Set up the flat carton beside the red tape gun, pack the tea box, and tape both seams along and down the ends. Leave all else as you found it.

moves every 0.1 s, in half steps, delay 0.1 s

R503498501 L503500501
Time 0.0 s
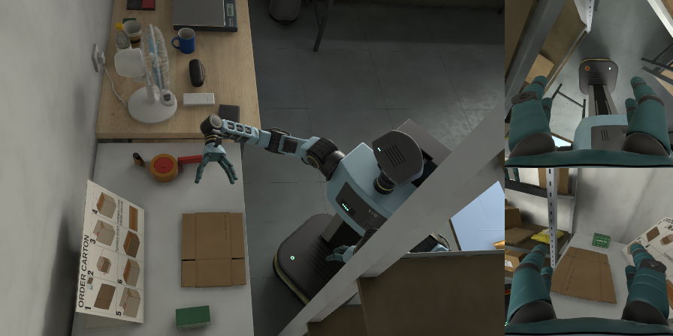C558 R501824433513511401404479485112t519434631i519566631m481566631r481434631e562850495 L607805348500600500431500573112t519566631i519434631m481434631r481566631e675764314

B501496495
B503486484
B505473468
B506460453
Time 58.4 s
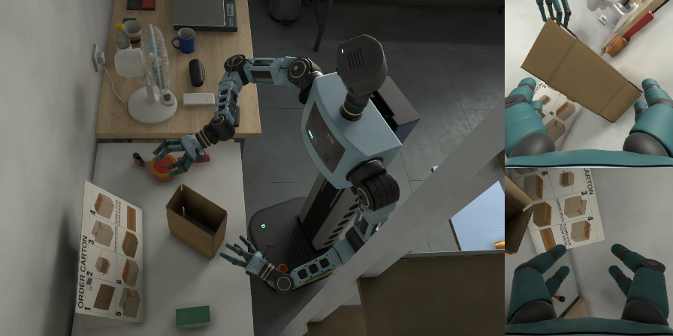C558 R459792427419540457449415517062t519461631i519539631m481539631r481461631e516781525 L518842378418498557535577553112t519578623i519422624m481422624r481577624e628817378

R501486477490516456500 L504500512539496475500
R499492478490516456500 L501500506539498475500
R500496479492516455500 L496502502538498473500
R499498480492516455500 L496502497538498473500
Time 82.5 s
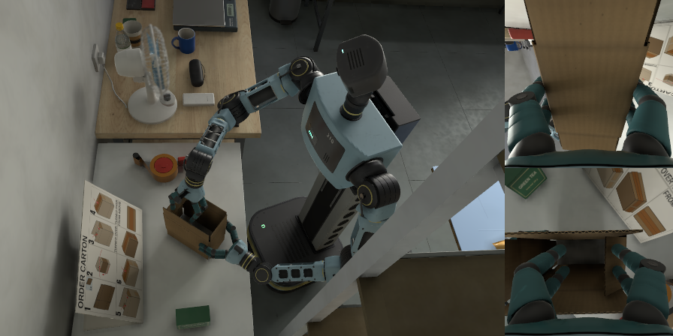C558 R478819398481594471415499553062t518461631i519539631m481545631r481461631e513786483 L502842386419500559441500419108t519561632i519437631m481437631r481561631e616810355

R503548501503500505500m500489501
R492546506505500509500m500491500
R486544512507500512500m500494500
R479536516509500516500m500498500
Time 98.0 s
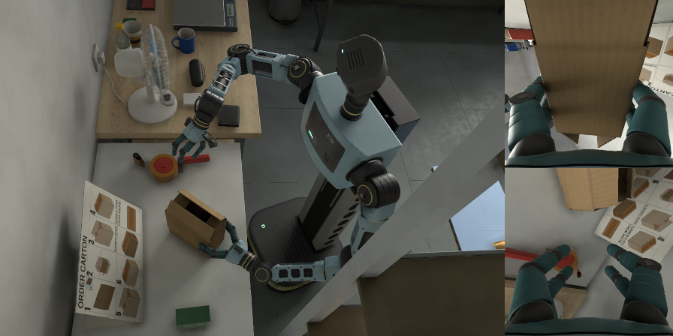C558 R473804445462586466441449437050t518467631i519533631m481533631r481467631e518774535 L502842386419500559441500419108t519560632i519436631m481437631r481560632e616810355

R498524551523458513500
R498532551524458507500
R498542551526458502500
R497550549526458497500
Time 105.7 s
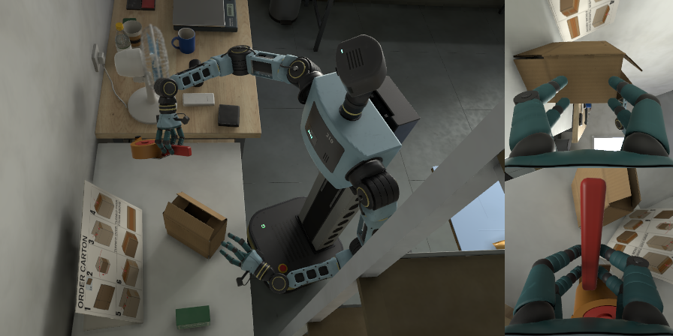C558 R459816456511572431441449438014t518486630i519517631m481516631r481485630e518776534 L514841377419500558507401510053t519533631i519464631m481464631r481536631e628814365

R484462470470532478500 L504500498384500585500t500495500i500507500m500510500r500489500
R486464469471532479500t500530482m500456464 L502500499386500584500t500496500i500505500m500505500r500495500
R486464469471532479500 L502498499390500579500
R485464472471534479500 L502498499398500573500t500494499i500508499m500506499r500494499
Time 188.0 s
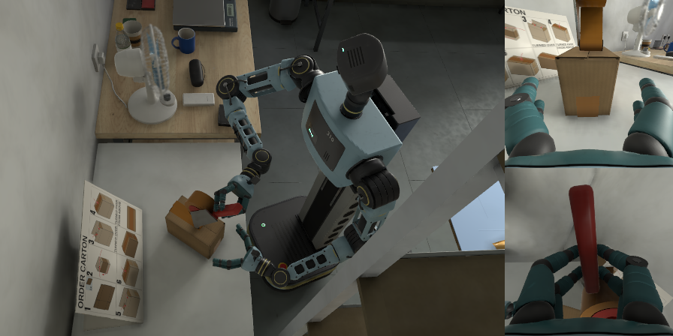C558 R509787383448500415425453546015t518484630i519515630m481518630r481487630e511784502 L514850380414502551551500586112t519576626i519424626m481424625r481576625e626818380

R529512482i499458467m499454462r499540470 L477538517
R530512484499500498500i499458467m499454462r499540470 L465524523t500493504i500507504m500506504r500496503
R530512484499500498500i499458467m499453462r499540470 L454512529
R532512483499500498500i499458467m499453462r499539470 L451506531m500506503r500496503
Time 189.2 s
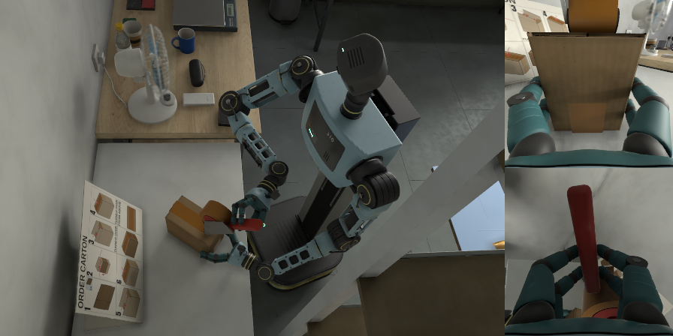C558 R523790375448500415430444543015t518484630i519515630m481519630r481488630e514788488 L502857387413500550550500587112t519560631i519432630m481433630r481561631e612818384

R517508493i499458468m499453462r498539471 Lt500490502i500524505m500522505r500486503
R508506498i499458468m499453462r498539471 Lt500487502i500524504m500524504r500482503
Ri499458468m499453462r498539471 Li500521504m500521504r500482503
Ri498458468m499453462r498539471
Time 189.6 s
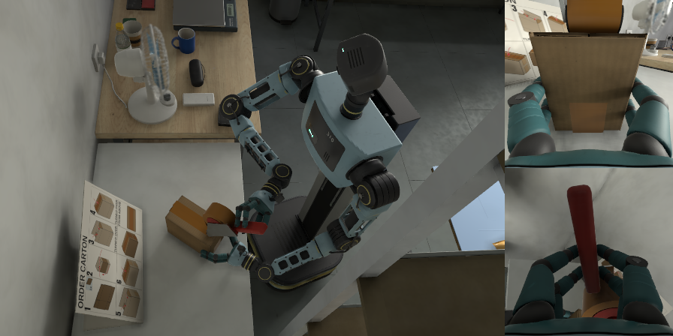C558 R525791373448499415431442543015t518484630i519515630m481519630r481488630e515789486 L502857387413500550550500587106t519559631i519438631m481438631r481560632e612818384

Ri498458468m499453462r498539471 Lt500488503
Ri498458468m499453462r498539471
Ri498458468m499453462r498539471
R503504501i498458468m499453462r498539471
R512506496496500493500i498458468m499453462r498539471
R523508488i498458468m499453462r498539471
R528508485497500495500i498458468m499453461r498539471
R528508485i498458468m499453461r498539471
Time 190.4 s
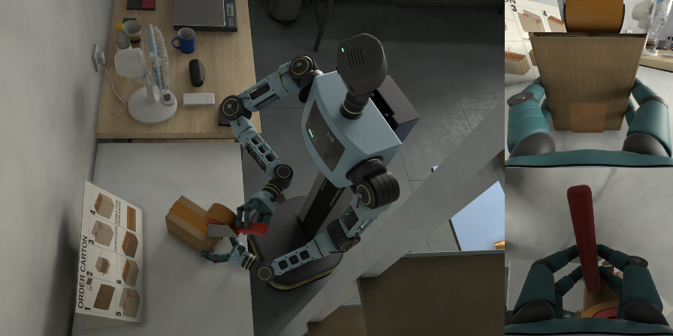C558 R527791372448499415431442543015t518484630i519515630m481519630r481488630e516789484 L502857387413500550550500587106t519559631i519438631m481438631r481560632e612818384

R531510486504500503500i498458468m499453462r498538472
R535514481509500513500i498458468m499453462r498538472
R549524474515500524500i498458468m499453461r498539471
R557534467519500531500i498458468m499453461r498539471e528500442
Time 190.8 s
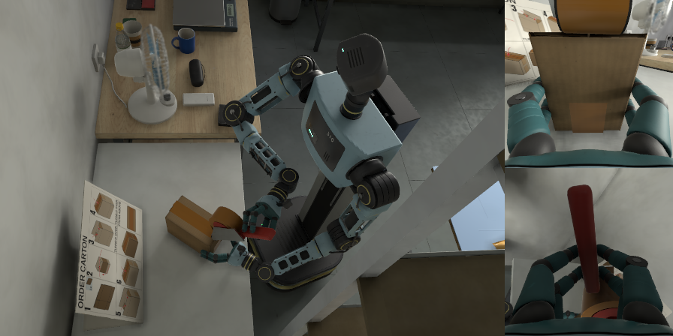C558 R532792369448500415434437541015t518484630i519515630m481519630r481488630e518790480 L502857387413500550550500587106t519559631i519438631m481438631r481560632e612818384

R555542468519500531500i498458468m498458464r498545466e530502445
R542550477518500529500i498458468m498458465r498546466e526502459
R517542493514498522500i498458468m498458465r498546466e509500484
R492526511512498518500i498458468m499458465r498546466
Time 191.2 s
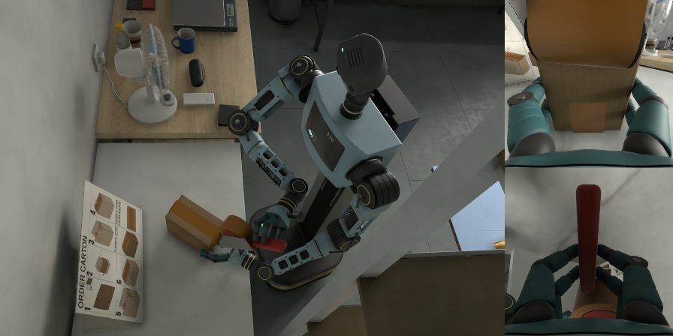C558 R540799364447500415445424534015t519484630i519515630m481514629r481483631e523791471 L502857387413500550550500587106t519560631i519438631m481438631r481560631e612818384

R480508518511498517500i498458468m499458465r498546465
R478500519510500515500i498458468m499458465r498546465
R483504514i498458468m499459465r498546465
R485512510i498457468m499460466r498547465
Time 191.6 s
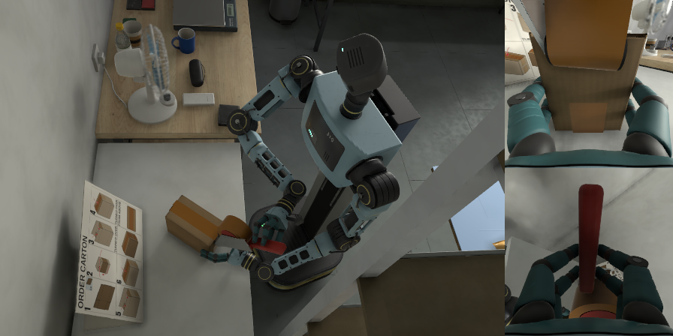C558 R539803365448500414452418529015t520485630i519516630m481513629r481482631e521790472 L502857387413500550550500587106t519560631i519438631m481438631r481560631e612818384

R487522509502502504500t499530483i498457467m499461466r499548464
R487526509501502502500i499457467m499461467r499548464
R489528508500502500500i499457467m499461467r499548463
R488522511500502500500i499457467m499461467r499548463
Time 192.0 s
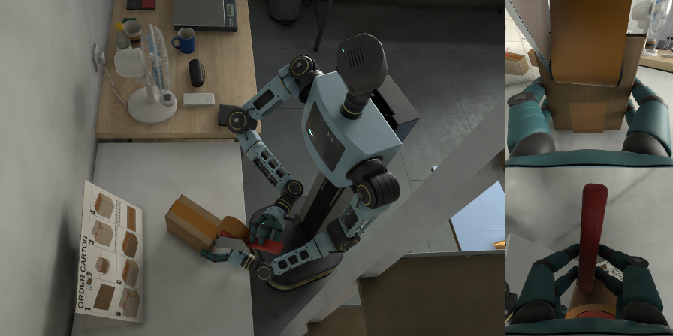C558 R537805366448500414451418529015t520485630i519516630m481512628r481481632e521791474 L502857387413500550550500587106t519560631i519438631m481438631r481560631e611818384

R484508513497502495500i499457467m499461467r499548463
R479492516494502489500i499457467m499461467r499548463
R475480518491502484500i499457467m499461467r499548463
R474474519489502483500i499457468m499461468r499548463e483490523
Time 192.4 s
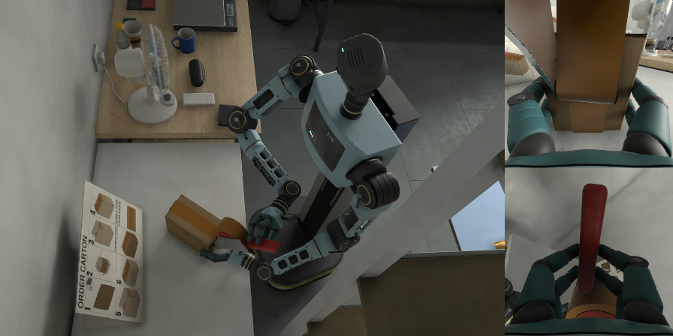C558 R535807367448500414447421532015t520485630i519516630m481512628r481481631e521792476 L502857387413500550550500587106t519560631i519438631m481438631r481560631e611818384

R472470520487502480500e482490526
R470468521485500476500e482490530
R468468522483500473500e482494535
R469466523482500471500e485494535
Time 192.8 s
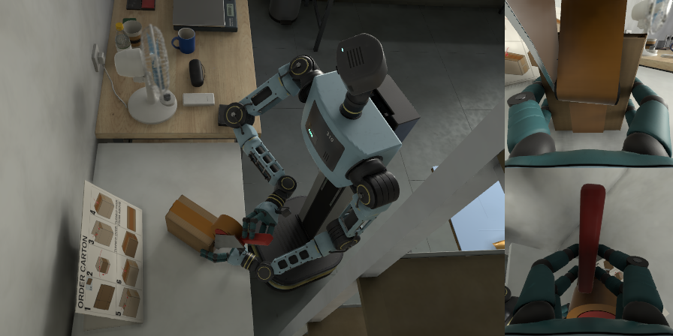C558 R530803370448500415437432538015t520485630i519516630m481512629r481482631e519791481 L502857387413500550550500587106t519560631i519438631m481438631r481560631e612818384

R471462522480502472500e488494532
R475456518480502472500 Lt500487503i500519504m500519504
R479452516480502472500i499458469m499461468r499548463
R479448516482500471500i499458468m499461468r499548462
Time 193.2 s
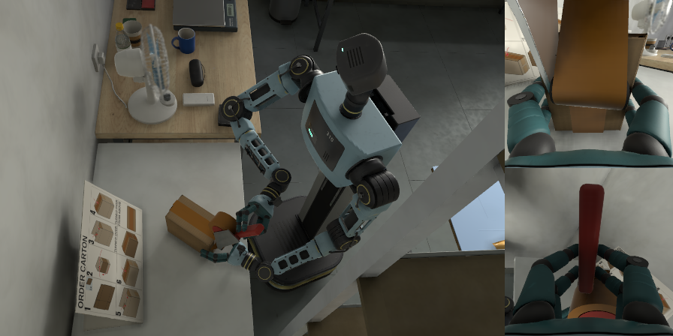C558 R525798373448500415427448545015t519485630i519515630m481513629r481482631e516790486 L502857387413500550550500587106t519560631i519438631m481438631r481560631e612818384

R467434522482500471500
R455418531480500472500
R445404537479500470500
R446404538480500472500e472462545
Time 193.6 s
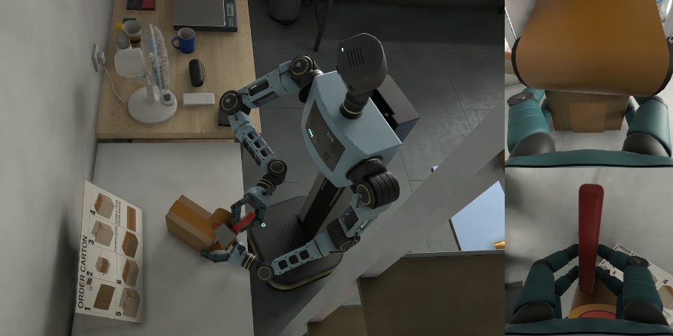C558 R520788376448501415420467549015t519484630i519515630m481513629r481482631e514789491 L502857387413500550550500587106t519560631i519438631m481438631r481560631e612818384

R461428528
R481458515493500490500
R494482506
hold
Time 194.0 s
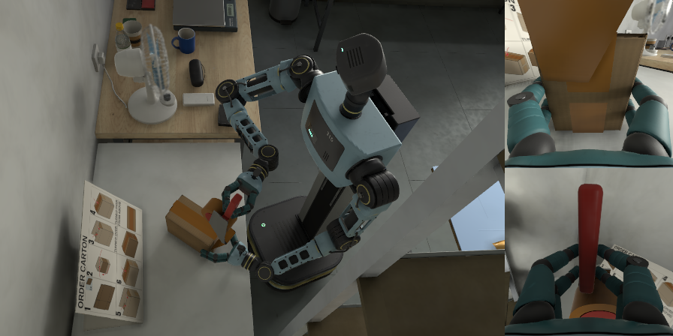C558 R513776381448500415416481551015t519485630i519515630m481513629r481483631e511784497 L502857387413500550550500587106t519560631i519438631m481438631r481560631e612818384

hold
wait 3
R504498503
R503498505500500500500
hold
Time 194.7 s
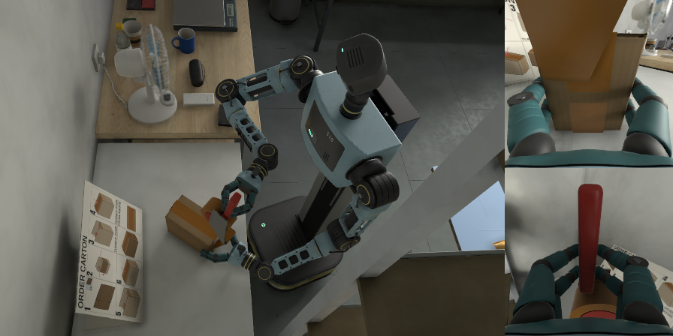C558 R513776381448500415416482551015t519485630i519515630m481513629r481483631e510784497 L502857387413500550550500587106t519560631i519438631m481438631r481560631e612818384

hold
hold
hold
R502484499498498510500
R503468496496494518500
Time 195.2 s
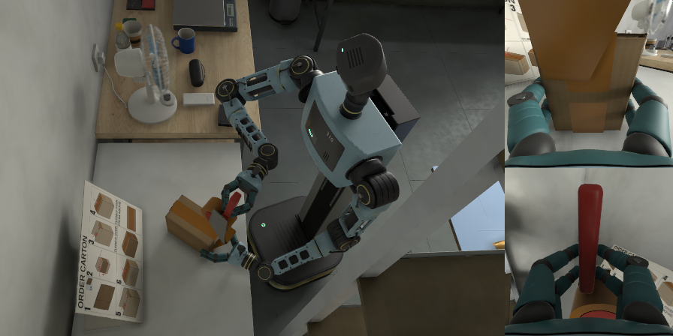C558 R513776381448500415416483551015t519485630i519515630m481513629r481483631e511784498 L502857387413500550550500587106t519560631i519438631m481438631r481560631e612818384

R502446495494490531500
R502432492491486539500
R501422493490486544500
R500418491489484547500t500531482i500458469m500460469r500548461
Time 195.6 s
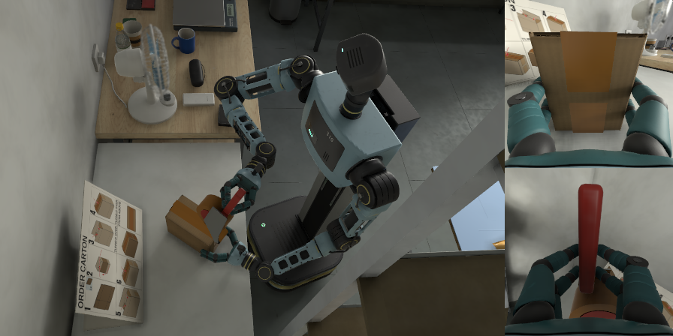C558 R513767380454489412417471548015t519485630i519515630m481513629r481483631e509781498 L502857387413500550550500587106t519560631i519438631m481438631r481560631e612818384

R500422491490484549500
R498426492492484549500
R499438494495486550500
R498446496498486551500
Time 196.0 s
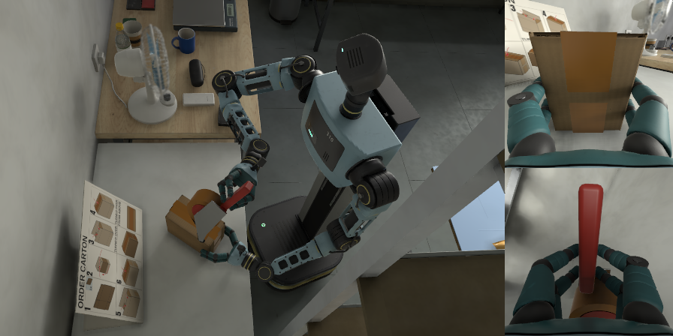C558 R512755378466473410423452543015t519485630i519515630m481513629r481483631e507776500 L502857387413500550550500587106t519560631i519438631m481438631r481560631e612818384

R497458499502488551500
R496468500505490552500e490466519
R494480501509492550500e492466518
R495488503511492551500e493472522
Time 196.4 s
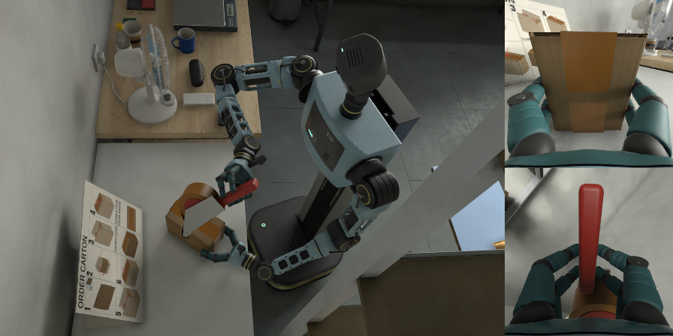C558 R512748378481467408436432537015t519485630i519515630m481513629r481483631e505771502 L502857387413500550550500587106t519560631i519438631m481438631r481560631e612818384

R493494504513494550500e494472519
R490494507516494551500e495472521 Lt500486503i500518504
R487496509518494550500e495466521
R483494511519494549500t499531482m500461470
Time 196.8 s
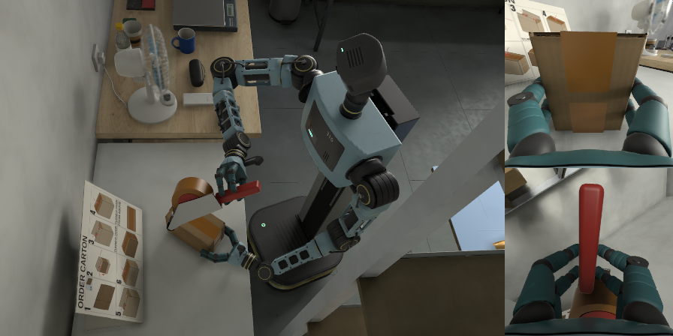C558 R511747378493470405456415530015t519485630i519516630m481513629r481482631e504766506 L502857387413500550550500587106t519560631i519438631m481438631r481560631e612818384

R478494514523496547500
R475494516526496545500
R470494521531498545500
R467494522533498544500
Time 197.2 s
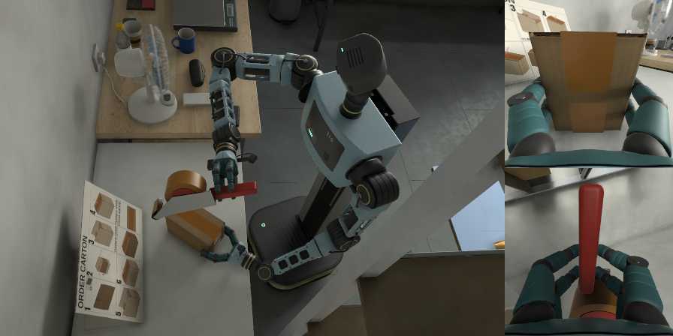C558 R507747380502482402478404517015t519485630i519515630m481513629r481483631e503759510 L502857387413500550550500587106t519560631i519438631m481438631r481560631e612818384

R466494525533500541500
R462494527535500540500
R461492532535502540500
R459492538536502537500
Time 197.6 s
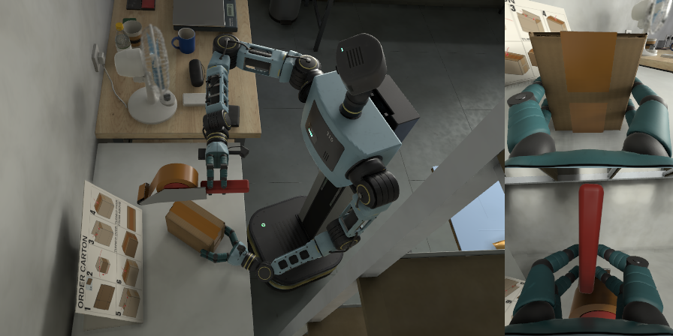C558 R501747384505502400500400498015t519485630i519516630m481513629r481482631e504749515 L502857387413500550550500587106t519560631i519438631m481438631r481560631e612818384

R458492548538502536500
R454492554541502535500
R454494563542502532500
R453492568544504531500e518460529
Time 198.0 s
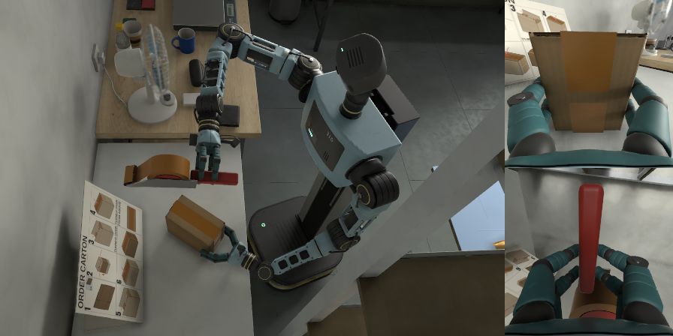C558 R493747391502523403518404477015t519485630i519515630m481513629r481483631e506741519 L502857387413500550550500587106t519560631i519438631m481438631r481560631e612818384

R450492577543504529500e521458530
R449494582545506528500
R450500588544506526500
R451508590545506526500i500458470m500461471r500548460
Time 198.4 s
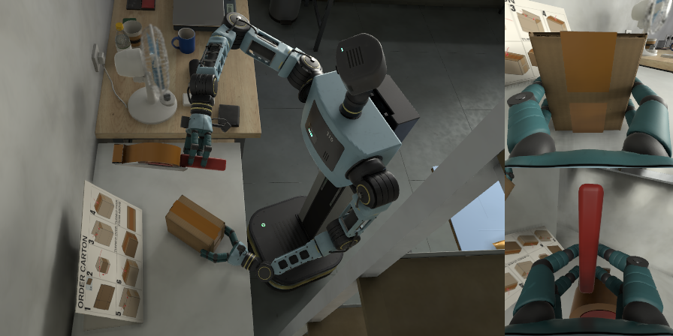C558 R485747404495546411531416455015t519485630i519515630m481514629r481483631e509735525 L502857387413500550550500587106t519560631i519438631m481438631r481560631e612818384

R454526593546506523500
R461544592546506518500
R469562587542506511500e513498525
R477578580538504507500e512502523
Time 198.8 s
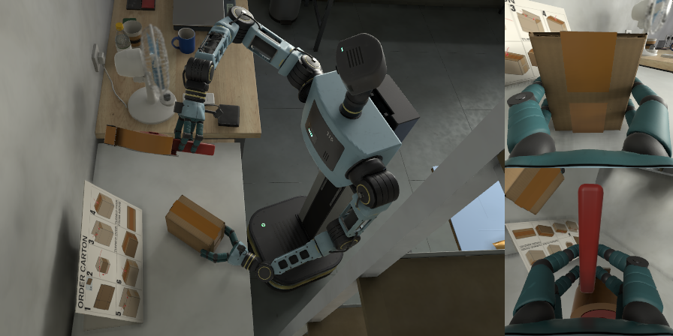C558 R477753419486565426538434435014t519485630i519516630m481514629r481483631e512732529 L502857387413500550550500587106t519559631i519438631m481438631r481560631e612818384

R486590571532504501500
R493598563529504498500
R497604558525504496500
R499604557525504496500
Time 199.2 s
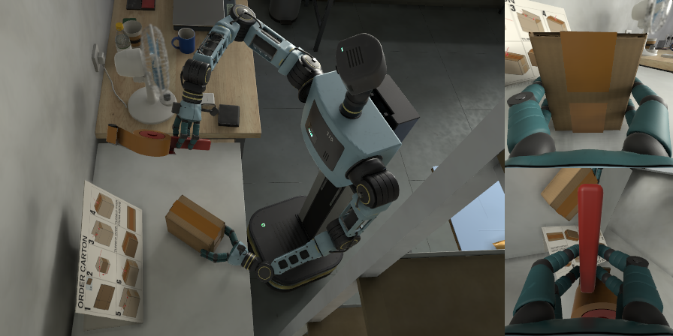C558 R474768431485578439537447423014t519485630i519516630m481514630r481483631e514733533 L502857387413500550550500587106t519560631i519438631m481438631r481560631e612818384

R501604556524504494500
R501604556524504494500e504518512
R500604555524504494500m500459469
R500602555523502497500
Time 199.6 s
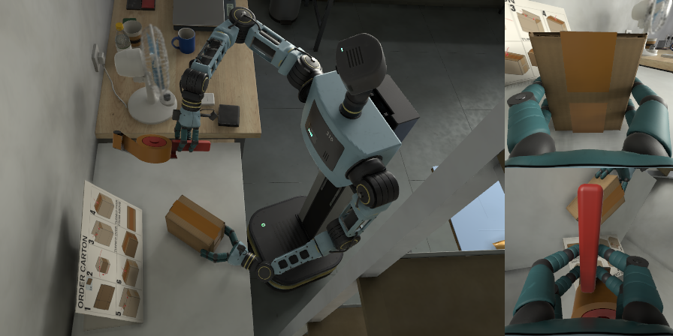C558 R473786440487586450533456416014t519485630i519516630m481515630r481484631e514738536 L502857387413500550550500587106t519560631i519438631m481438631r481560631e612818384

R500602555523502497500
R501604556522504495500
R501604556524504494500
R500604555524504494500e493520495
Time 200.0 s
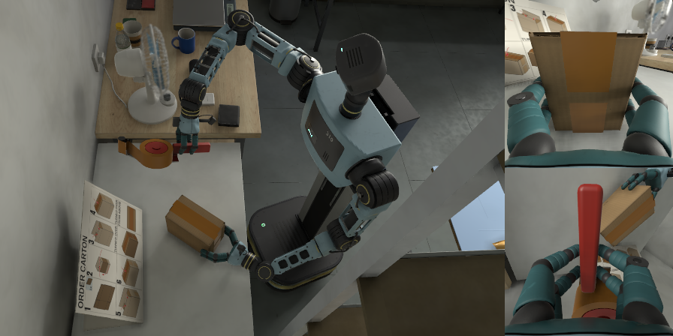C558 R473803449490592462530467411014t519485630i519516630m481515630r481484631e514741537 L502857387413500550550500587106t519559631i519438631m481438631r481560631e612819384

R500602555523504497500e493514490
R500602555523504497500 Li500517504r500482504e496498497
R498602556523504497500
R498602556522504495500
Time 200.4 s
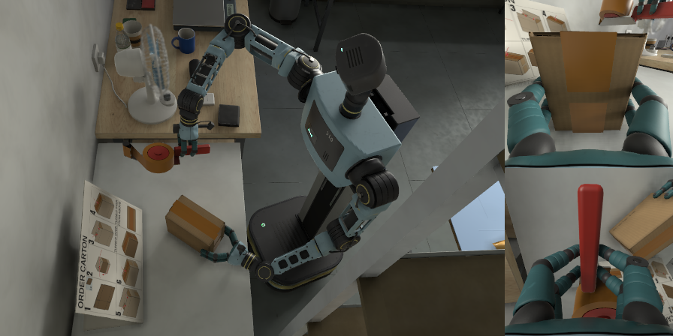C558 R472821459494597475527478406015t519485630i519516630m481515630r481484631e513744536 L502857387413500550550500587106t519559631i519437631m481438631r481560632e612819384

R498604556522504495500
R500604555522504495500
R500602555523504497500
R499600553523504497500
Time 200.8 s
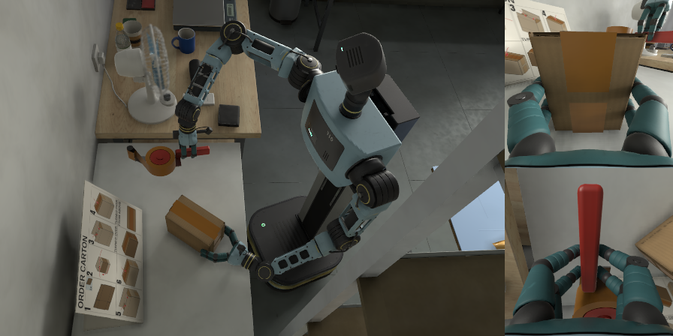C558 R472839468498599488524489404015t519485630i519516630m481515630r481484631e511748532 L502857387413500550550500587106t519559631i519437631m481438631r481560632e612818383

R500594546520502499500
R501586536515502499500m500458467 Lt500489502i500513503m500514503r500486503
R501574522 L504500498t500496501i500504501m500505501r500495501
R502562512 L505500497t500501500i500499500m500499500r500501500
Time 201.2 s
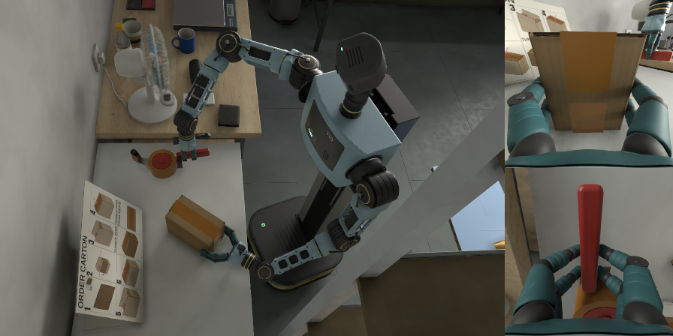C558 R471855475501600499523499403015t519485630i519516630m481516630r481485631e508755527 L502857387413501550550500587106t519559631i519437631m481437631r481560632e612818383

R502550504 Lt500503500i500497500m500497500r500503500
R503540501t500523488i500465479m500465478r500538473 Lt500505501i500496500m500496500r500505500
R504524498499500503500t500508497i500487495m500487495r500515494 Lt500513496i500490496m500490496r500512495
Rt500499500i500501500m500501500r500499500 Lt500513494r500512494
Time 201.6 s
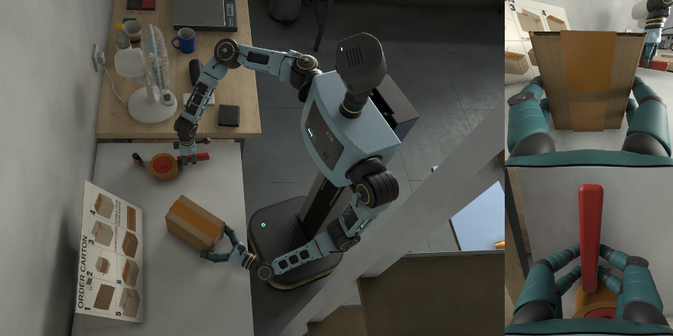C558 R471864476501600500522500403015t519485630i519517631m481516630r481485631e507760524 L502857387413501550550500587112t519565631i519432630m481433630r481565631e612818383

Rt500497500i500503500m500503500r500497500 Lt500507496i500495497m500495497r500507496
Rt500495500i500504500m500505500r500495500 Li500499499m500499499r500502499
Rt500483501i500515500m500516500r500483500 Lt500499500
Rt500484501
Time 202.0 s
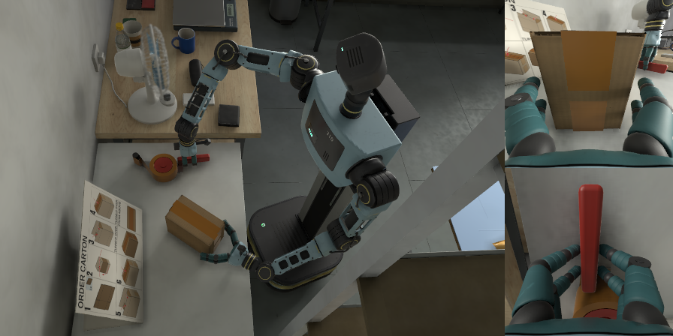C558 R471864476500600500522500402024t519481630i519521631m481520631r481480631e507760523 L502857387413500550550500587112t519574627i519426627m481427627r481574627e612818383

Rt500489501i500511500m500511500r500489500 Lt500499500
Ri500504500
hold
R502496499t500497500i500503500m500503500r500497500 L504498498
R502482499m500503500 L512494493
